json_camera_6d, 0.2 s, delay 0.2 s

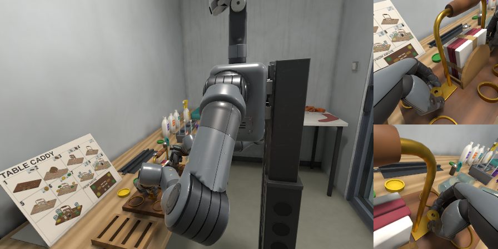R -76 231 1030, -28 93 24, -27 -31 91, 16, tips 17 31 123, 25 66 125, 6 60 124, -14 42 57. L -150 294 818, 24 80 55, 76 20 -62, 19, tips 17 -30 123, 25 -66 125, 6 -66 125, -13 -40 65. Base. Camera 545, -6 -96 -27
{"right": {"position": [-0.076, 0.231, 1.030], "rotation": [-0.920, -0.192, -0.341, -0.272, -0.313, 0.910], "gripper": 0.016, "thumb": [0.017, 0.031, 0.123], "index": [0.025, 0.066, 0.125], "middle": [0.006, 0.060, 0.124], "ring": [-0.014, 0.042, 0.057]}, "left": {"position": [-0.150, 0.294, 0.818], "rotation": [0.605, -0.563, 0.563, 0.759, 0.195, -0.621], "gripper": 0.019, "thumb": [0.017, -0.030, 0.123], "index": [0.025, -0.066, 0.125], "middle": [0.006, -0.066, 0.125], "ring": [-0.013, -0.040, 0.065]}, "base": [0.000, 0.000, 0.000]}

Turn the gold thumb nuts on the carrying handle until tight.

{"right": {"position": [-0.080, 0.232, 1.029], "rotation": [-0.921, -0.201, -0.335, -0.264, -0.313, 0.913], "gripper": 0.001, "thumb": [0.029, 0.065, 0.107], "index": [0.023, 0.042, 0.115], "middle": [0.006, 0.051, 0.121], "ring": [-0.013, 0.042, 0.056]}, "left": {"position": [-0.151, 0.296, 0.820], "rotation": [0.690, -0.545, 0.477, 0.668, 0.226, -0.709], "gripper": 0.003, "thumb": [0.021, -0.062, 0.109], "index": [0.023, -0.046, 0.118], "middle": [0.006, -0.047, 0.116], "ring": [-0.013, -0.040, 0.061]}, "base": [0.000, 0.000, 0.000]}
